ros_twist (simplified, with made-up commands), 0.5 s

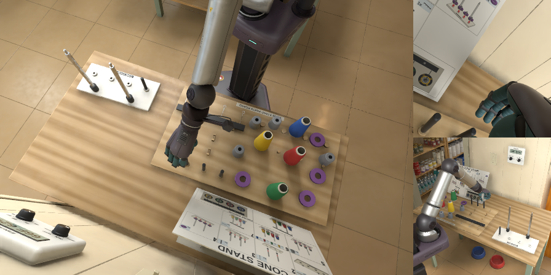R 644 192 120, 6 2 -100, 98 20 7, 28, tips 15 25 124, 21 68 126, 4 68 125, -12 68 122, -27 71 109. Base. Camera 764 361 871, -27 -20 -94, -65 76 2

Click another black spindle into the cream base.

twist: {linear: {x: 0.000, y: -0.003, z: -0.093}, angular: {x: 0.00, y: 0.00, z: 0.00}}
gripper: {position: 0.026}
thumb: {thumb_x: 0.000, thumb_y: 0.004, thumb_z: 0.000}
index: {index_x: 0.000, index_y: -0.006, index_z: -0.001}
middle: {middle_x: 0.000, middle_y: -0.004, middle_z: 0.000}
ring: {ring_x: 0.000, ring_y: -0.006, ring_z: 0.000}
little: {little_x: 0.000, little_y: -0.005, little_z: 0.000}
cmd_vel: {linear: {x: 0.000, y: 0.000}, angular: {z: 0.000}}
